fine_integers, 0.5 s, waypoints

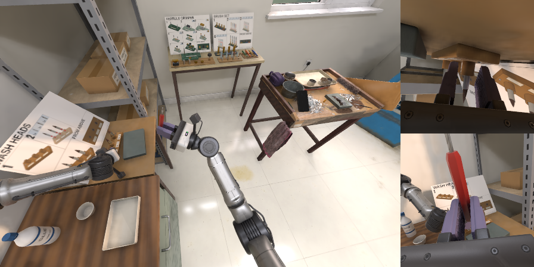R 480 213 1065, 3 95 30, 100 -3 0, 13. L 427 528 840, 55 58 -60, -72 69 1, 28. Base. Camera 231 17 1433, 57 13 -81, 23 -97 0
48034,21301,106512,-10007,-9748,-13619,1255,42654,52849,83988,-8808,20714,4480,2804,0,0,0

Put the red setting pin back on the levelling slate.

47970,21339,106561,-10005,-9748,-13619,34,41845,44119,95486,-12802,23802,657,2800,-12,22,3
